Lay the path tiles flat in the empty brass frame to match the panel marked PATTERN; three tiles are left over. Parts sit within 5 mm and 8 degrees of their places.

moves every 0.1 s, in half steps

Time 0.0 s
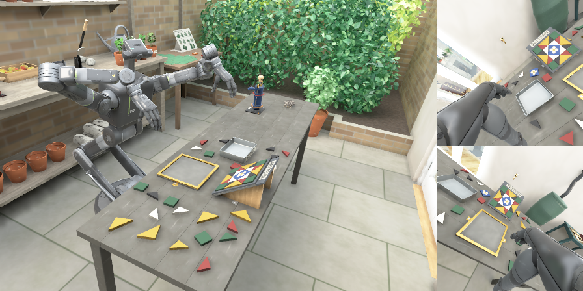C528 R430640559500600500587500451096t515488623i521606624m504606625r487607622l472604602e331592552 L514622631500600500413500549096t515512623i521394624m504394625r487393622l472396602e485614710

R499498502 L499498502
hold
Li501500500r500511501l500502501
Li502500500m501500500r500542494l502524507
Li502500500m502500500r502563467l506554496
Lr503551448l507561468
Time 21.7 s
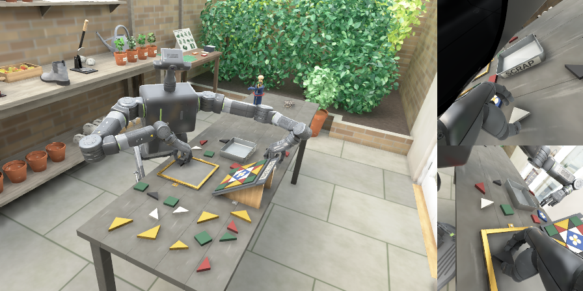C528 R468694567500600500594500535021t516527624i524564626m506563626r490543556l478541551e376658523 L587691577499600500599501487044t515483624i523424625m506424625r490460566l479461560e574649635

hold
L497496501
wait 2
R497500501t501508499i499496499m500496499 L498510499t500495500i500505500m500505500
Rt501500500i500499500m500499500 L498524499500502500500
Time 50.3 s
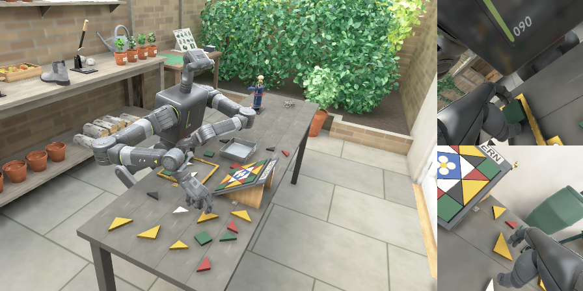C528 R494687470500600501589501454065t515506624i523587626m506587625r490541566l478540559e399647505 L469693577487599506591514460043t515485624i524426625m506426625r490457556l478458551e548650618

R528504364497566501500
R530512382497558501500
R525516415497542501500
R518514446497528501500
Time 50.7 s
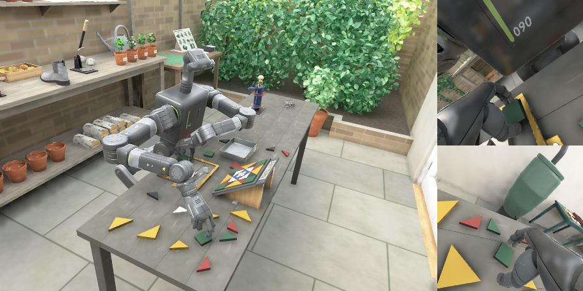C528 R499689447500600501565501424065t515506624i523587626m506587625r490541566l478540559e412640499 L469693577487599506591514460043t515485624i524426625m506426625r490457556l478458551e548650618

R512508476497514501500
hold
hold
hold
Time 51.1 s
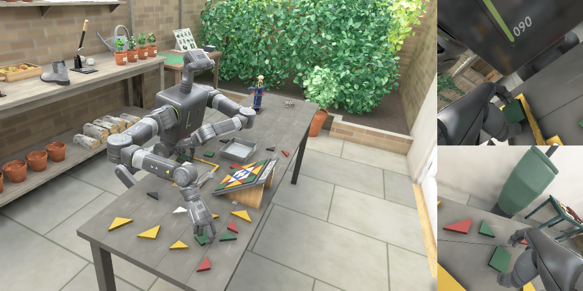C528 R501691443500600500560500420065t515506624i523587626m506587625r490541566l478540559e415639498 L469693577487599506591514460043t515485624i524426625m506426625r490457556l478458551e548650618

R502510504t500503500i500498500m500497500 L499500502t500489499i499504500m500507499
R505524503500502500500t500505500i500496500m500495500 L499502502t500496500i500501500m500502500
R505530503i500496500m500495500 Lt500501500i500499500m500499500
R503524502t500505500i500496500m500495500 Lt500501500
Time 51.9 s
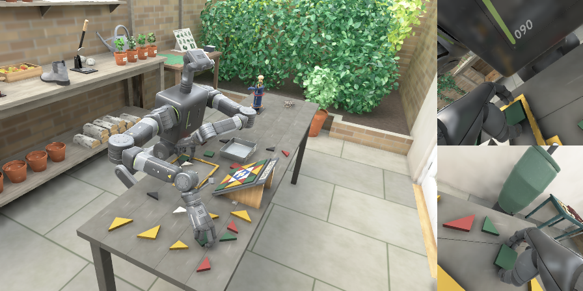C528 R502697443500600500560500420048t515515624i523578626m506578625r490541566l478540559e416640497 L470691577488599505592513463051t515488624i524422625m506422626r490457556l478458551e549649619

Rt500504500i500495500m500495500 L579452523495438482500t500501500r500502506l500502505e574428586
Rt500499500i500498500m500499500 L618450530498408482500r500501504l500501504e595416636
Rt500505499i500498499m500498499 L640466536500390486500r500501507e591424667
R497498505t501511498i500495499m500495498r500500497l500500498 L645484537501386491500r500501505l501501503e570432677
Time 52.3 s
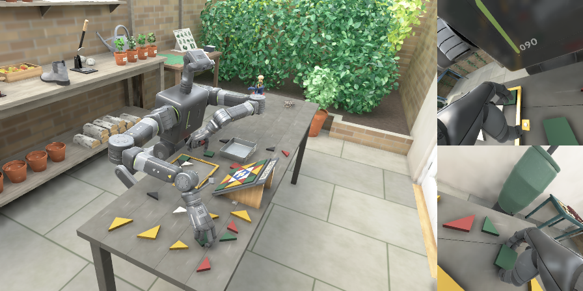C528 R502697444500600500560500420046t515515624i524576626m506576625r490541566l478540559e416640497 L490683582498600500599502514056t515489624i524418625m506418626r490459562l478460555e565634641

R496490502t501516498i500493499m500493498l501500497 L642496537501386496500r500501503e545442674
R497478505500498500500r500500497 L643496536501388498500r500500502l501501503e525444671
R496462519498488499500t501515498i499492499m500492499r500500497l501501498 L645496537500388500500e503448653
R493452541498474499500l500500498 L647498536500386500500e489448636
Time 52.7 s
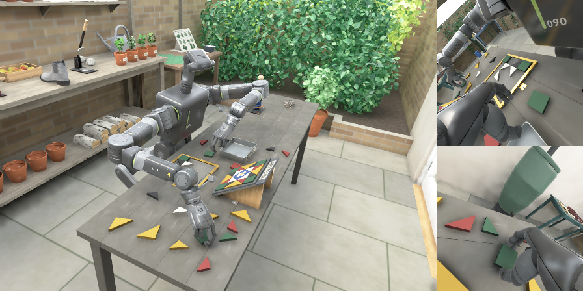C528 R501694445500600500562500421043t515517624i524575625m506576625r490541562l479540556e415640498 L517683589500600500564500577056t515489624i524418625m506418626r490460566l479462559e571624674

R489440580500446500500r500500497l500500498 L645498537500386500500l500499501
R481440616500420500500 L646498535501386498500
R478456638500404500500r500501497l500501498e437534532 L646498535501386498500
R477478642500400500500e450536531 L647498534501386498500
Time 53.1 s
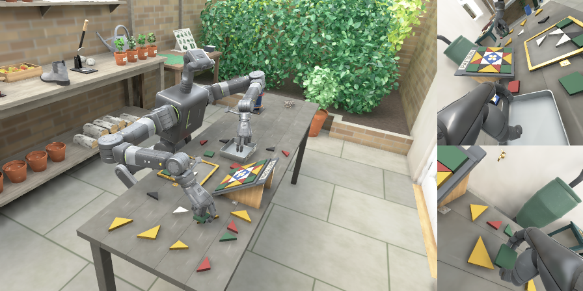C528 R498684463500600499589500455043t515517624i524575625m507575626r491541559l479540554e404644502 L545683596500600500495500600056t515489624i524418625m506418626r490459566l479461559e567618694

R479494643502398501500e462532523 L649500535501384498500
R479496643503398499500r499501498l500501498 L650498533501386498500
R477498645503398499500 L651498534501386498500e501494484
R477498645502400501500 L650500536501384498500e506492467
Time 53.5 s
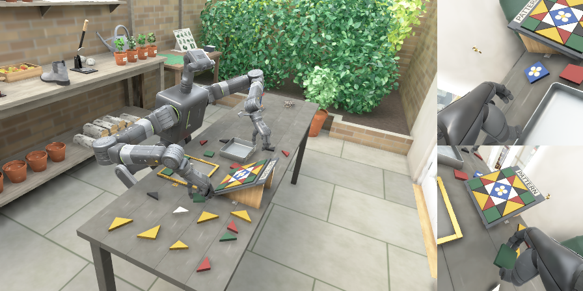C528 R494684490500600499598500519043t515517624i524575625m507575626r490542556l478542551e398648506 L572683602499600499429500570056t515489624i524418625m506418626r490459566l479461560e566618697

R480498644501400503500 L650500536501384498500e509492452
R480500642499400504500 L646504535503386499500e513500439
R481510633497408508500 L635522533503396499500e517508427
R482520617494420508500 L617538528503408499500
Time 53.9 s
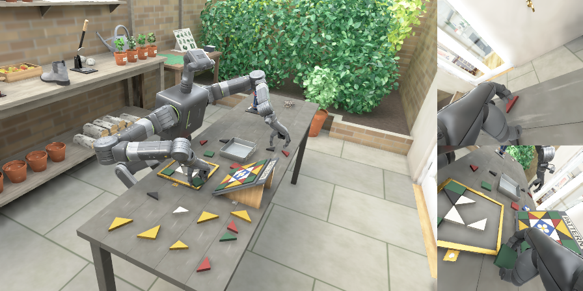C528 R490684515499600497568503574043t515517624i524575625m507575626r490542556l478542551e401646504 L600684609499600499400499505056t515489624i524418625m506418626r490459566l479461560e568617688

R486526587492442509500 L583544521503432499500
R492520558493462507500 L552530512501456498500
R494512533494480505500 L524514507501478498500
hold
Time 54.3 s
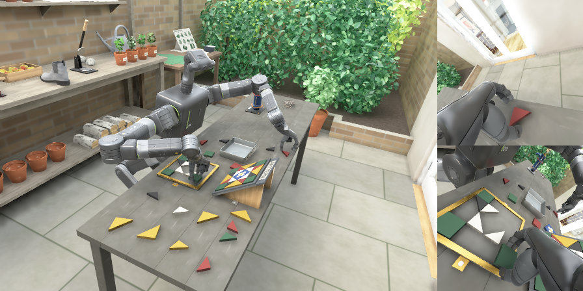C528 R488688527496600491543510590043t515517624i524575625m507575626r490542556l478542551e406643501 L612690612500600499404500472056t515489624i524418625m506418626r490459566l479461560e570622680

hold
hold
hold
hold
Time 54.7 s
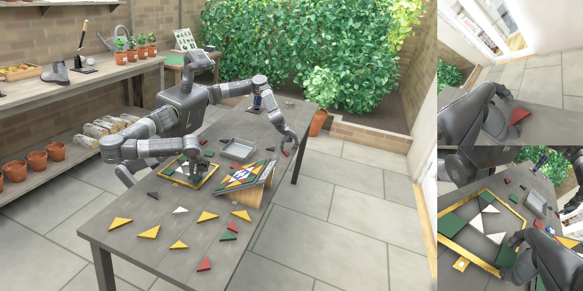C528 R487689528495599491542510590043t515517624i524575625m507575626r490542556l478542551e406643501 L612691612500600500404500471056t515489624i524418625m506418626r490459566l479461560e570622680

R499504502500502500500 L499512502500498500500t500497500i500503500m500503499
R499510502 L499526502t500494500i500505500m500506499
R498520503500502500500 L498532503i500505500m500505500
R499522502 L499526502t500495500i500505500m500505500
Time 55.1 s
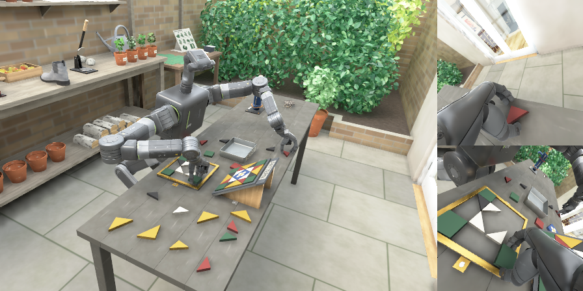C528 R487692528495599491543510590043t515517624i524575625m507575626r490542556l478542551e406643501 L612695612500600500405500470046t515484624i524423625m506423625r490459566l479461560e570624679

R499518502 L499514502t500496500i500505500m500504500
R499508502 L499508502t500496500i500505500m500505500
Lt500497500i500505500m500505500
Lt500497500i500505500m500505500
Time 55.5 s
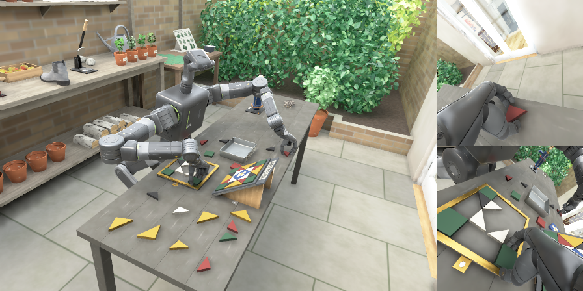C528 R487694528495599491543510590043t515517624i524575625m507575626r490542556l478542551e406644501 L612697612500600500405500470036t515480624i524428625m506429625r490459566l479461560e571625679

R499498502 Lt500496500i500505500m500505500
Li500506500m500505500
Lt500496500i499506500m500505500
Lt500496500i499506500m500505500
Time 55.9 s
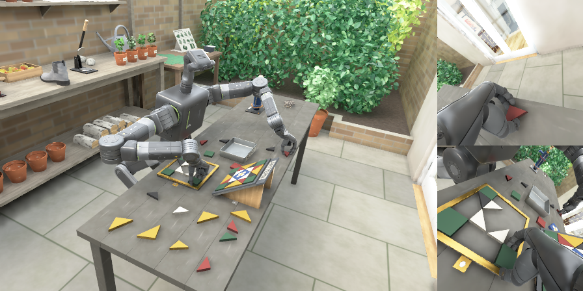C528 R487694528495599491543510590043t515517624i524575625m507575626r490542556l478542551e406644501 L612696612500600500405500470027t515476624i524433626m506435625r490459566l479461560e571625679

L498502503t500496500i499507500m500505500
Lt499501500i500507500m500499500
Li500508499m500499499
R501498503t501507499i500496500m500496499 L498496503t500496499i500504499m500503499
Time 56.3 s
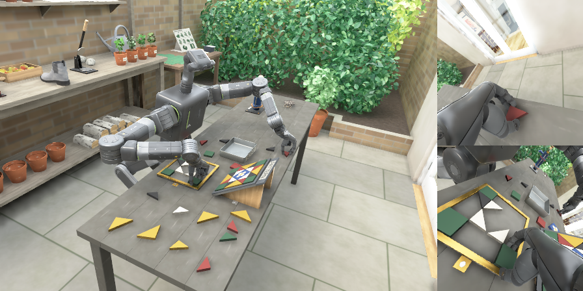C528 R487694528495599491543510590043t515517624i524575625m507575626r490542556l478542551e406644501 L612696612501600500405500470025t515477624i524438626m506435625r490459566l479461560e571625679

R501500503t500501500i500499500m500499500 L498486503t501488498i499504498m500506499r500500498l500500499
Rt500499500i500501500m500501500 L488472499500506500500t502483496i499505498m500508498r500500497l500500497
Rt500499500i500502500m500502500 L475458495500516500500t502483496i499506498l501500497e493472514
R498496503t500499500i500503500m500503500 L441446483500538500500i499507498m500508497r500500497e489462526
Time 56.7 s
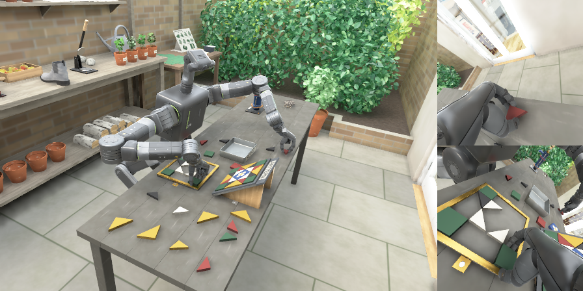C528 R487694528495599491543510590047t515514624i524577626m507577626r490542556l478542551e406644501 L609691611500600500403500476022t515474624i524438626m506437626r490459563l479461557e570623680

R498488503t500498500i500503500m500504500 L403430474500564500500r500500497l501499498e482454544
R501476498501506498500t500496500i500506500m500506500r500500503l501498502 L373434466500582500500l500500498e484464552
R507462490505520496500t500497500i500504500m500504500r500499504l501497503 L363448463499590502500r500500497l500500498e484470547
R514456473509544494500t500499500r500498507l500498505 L361476462501592503500l500500498
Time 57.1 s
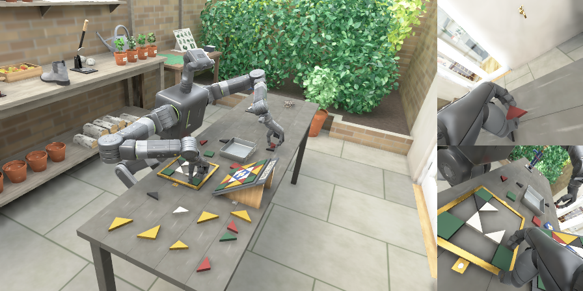C528 R488689526496600493550508586056t515511624i524582626m507582626r490541559l479539554e405643502 L586681604500600500404500528022t516474624i524438626m507437626r490460560l479460554e567615688

R526448455510574492500 L362490460501592503500r500500497l500499498
R533456442508596491500r500500504l500500502e464528524 L362496460499592502500
R535474439505606493500r500500502l501500502e469528520 L361498462499592502500m499509497r499499498l500499498
R535492439502606494500r500500502 L361498462499592502500e502498487
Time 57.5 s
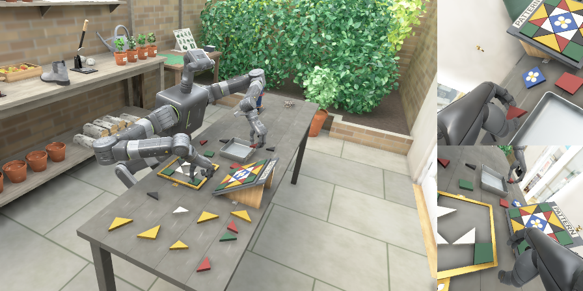C528 R494683516499600500591501541055t515512624i524582626m507582626r490540564l479539557e399648505 L561680596500600501437500577021t516474624i524438626m506437626r490459557l479459552e567615691

R537498440499606497500r500500502l501500502 L361500462499592502500e503498471
R538498439498608499500l500500502 L360500459499592502500m500508496r500499499l500499499e504492456
R537498440498608499500 L362500460499592502500
R537498440498606499500 L362498460499592502500
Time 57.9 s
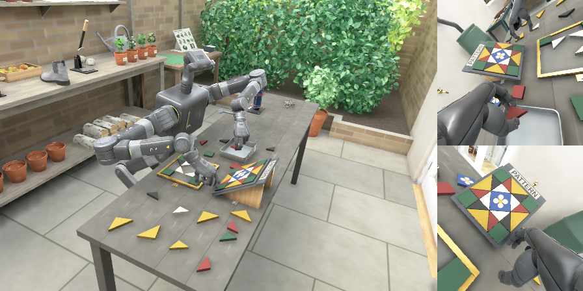C528 R501683504500600501596500473055t515512624i524582626m507582626r490540566l478539559e400648505 L535680588501600500492500600021t516474624i524438626m506437625r490458556l478458551e567614683

R539498440497606501500 L362498460499592502500r500499499
R539498440499608502500 L360498459501592503500
R538498439497608501500e602444459 L363500459501592503500
R538498439497608501500e612442465 L362500460497592505500
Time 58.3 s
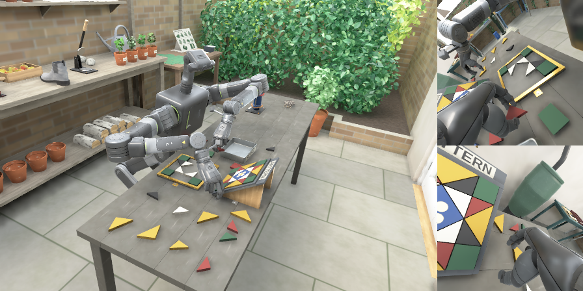C528 R509683492500600501556501417055t515512624i524582626m507582626r490540566l478539559e414639498 L509680580501600501550499587021t516474624i524438626m506437625r490457556l478458551e567616665

R538498439497608501500e622444475 L362498460490592510500
R537498440499608502500e630450481 L369512465486586517500
R537498440498606503500e630458488 L385536469482578526500
R537496440498606503500e632466499 L409548476480562532500
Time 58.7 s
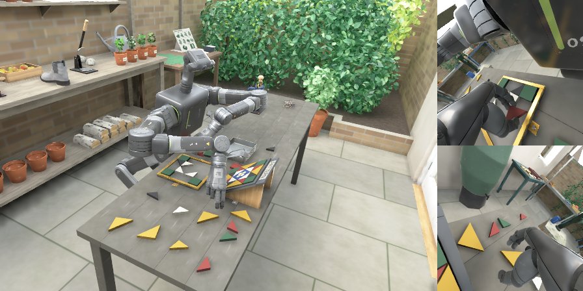C528 R516683480500600501489501401055t515512624i524582626m507582626r490540566l478539559e437630495 L485684573488599494587513548021t516474624i524438626m506437625r490457556l478458551e566632644

R538498441499608502500e631478508 L438540484481544535500e491602467
R537496443499606502500e628490516 L467522492485524529500e490604493
R534494443497602501500e625502523 L487506498491510516500
R529506447499594502500e622506531 L493504503
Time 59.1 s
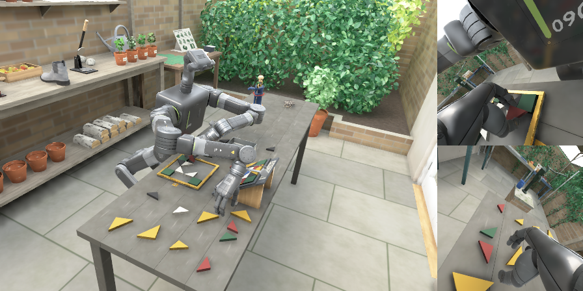C528 R523683468500600501429500430055t515512624i524582626m507582626r490540566l478539559e461627497 L478688571471595490589531532021t516474624i524438626m506437625r490457556l478458551e564652640

R527524453500584500500e613516537
R524536458498574499500e608530541
R517534468497554501500
R510524478497536501500 L501498503
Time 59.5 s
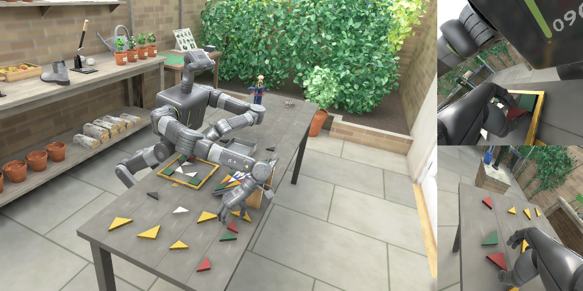C528 R527690461499600501406500467055t515512624i524582626m507582626r490540566l478539559e481631505 L478689571471595490589531532021t516474624i524438626m506437625r490457556l478458551e564653640

R504510491498518499500
R499502497498508499500
hold
hold
hold
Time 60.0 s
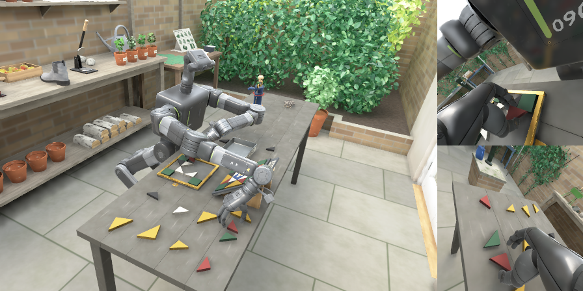C528 R528691460500600500404500473055t515512624i524582626m507582626r490540566l478539559e485634507 L478689571471595490590531532021t516474624i524438626m506437625r490457556l478458551e564653640

R498510503t500505500i500495500m500495500 L501504503498500506500
R497522505 L499510504496500509500
R497530505500502500500t500505500i500495500m500495500 L499518504496500509500
R498524503t500504500i500494500m500494500 L499522504
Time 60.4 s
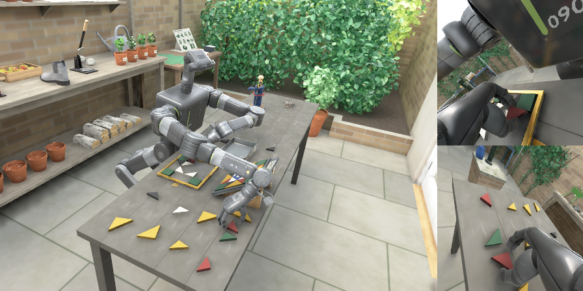C528 R528694460500600500404500473046t515516624i524577626m507578626r490540566l478539559e485636507 L478690571467594488588535532021t516474624i524438626m506437625r490457556l478458551e564657642

R499514502t500504500i500494500m500494500 L496518502
R499506502t500504500i500494500m500494500 L494508501
Rt500504500i500494500m500494500 Lm499509496
Rt500504500i500494500m500494500
